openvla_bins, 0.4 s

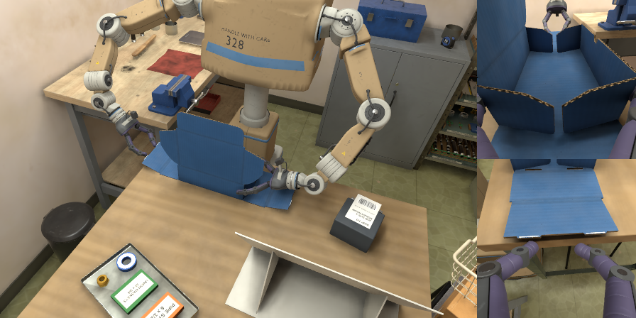R -340 -41 1303, 64 73 23, -45 60 -66, 44, tips 0 -31 146, 0 30 147. L 31 55 1184, -91 -10 41, 38 -62 69, 126, tips 0 87 137, 0 -86 138. Base. Camera 887, 4 -73 -68

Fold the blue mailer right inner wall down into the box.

130 129 128 128 128 128 90 128 128 128 128 128 128 128 128 128 128 128 128 255 128 128 128 128 128 128 128 128 128
